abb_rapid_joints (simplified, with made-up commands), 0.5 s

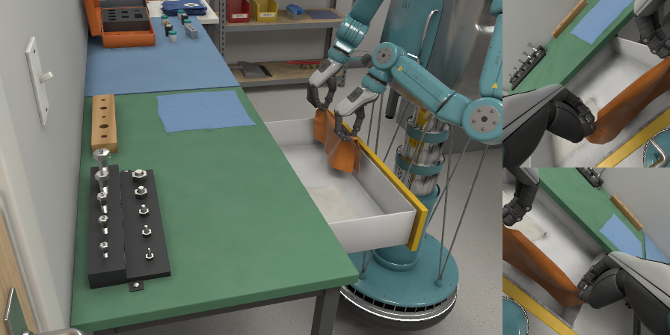R joints 15 26 -56 127 1 -97 60, 305 -95 841, -20 0 -98, 98 0 -20, 0, tips 15 42 123, 21 55 125, 4 53 124. L joints 19 27 -60 126 3 -97 64, 305 91 841, -20 0 -98, -98 0 20, 0, tips 15 -40 123, 21 -54 124, 5 -56 124. Torso joints 363. Base. Camera 870 1096 1430, -24 -81 -53, -97 26 4
T_ROB_R: MoveAbsJ [14.7,25.9,-55.7,126.9,0.6,-96.7,59.6], v10, fine, tool0;
T_ROB_R: g_MoveTo 0.0;
T_ROB_R: Set_thumb [14.9,41.7,122.6];
T_ROB_R: Set_index [21.3,54.5,124.7];
T_ROB_R: Set_middle [4.0,53.2,123.5];
T_ROB_L: MoveAbsJ [19.1,27.3,-60.2,126.3,3.0,-97.2,64.2], v10, fine, tool0;
T_ROB_L: g_MoveTo 0.3;
T_ROB_L: Set_thumb [15.2,-39.8,122.5];
T_ROB_L: Set_index [21.0,-54.2,124.0];
T_ROB_L: Set_middle [4.6,-56.0,123.6];
Set_torso [362.8];
Set_base [0.0,0.0,0.0];

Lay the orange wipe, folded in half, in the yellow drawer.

T_ROB_R: MoveAbsJ [13.7,26.3,-56.0,124.9,-0.2,-93.9,60.0], v30, fine, tool0;
T_ROB_R: Set_thumb [16.3,49.4,119.8];
T_ROB_R: Set_index [20.5,47.2,121.9];
T_ROB_R: Set_middle [4.1,52.3,123.1];
T_ROB_L: MoveAbsJ [18.2,27.4,-60.7,124.1,2.0,-94.4,64.5], v30, fine, tool0;
T_ROB_L: g_MoveTo 0.0;
T_ROB_L: Set_thumb [16.3,-46.8,120.1];
T_ROB_L: Set_index [20.5,-49.0,122.1];
T_ROB_L: Set_middle [4.6,-55.3,123.0];
Set_base [0.0,0.1,0.0];
